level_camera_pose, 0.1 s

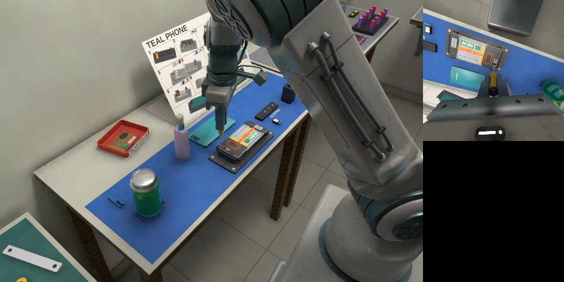R 24 507 637, 0 100 -1, -27 -1 -96, 14. Base. Camera 1359, 0 67 75, 100 0 0
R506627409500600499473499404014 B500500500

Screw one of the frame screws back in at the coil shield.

R506628409500600498437499422000
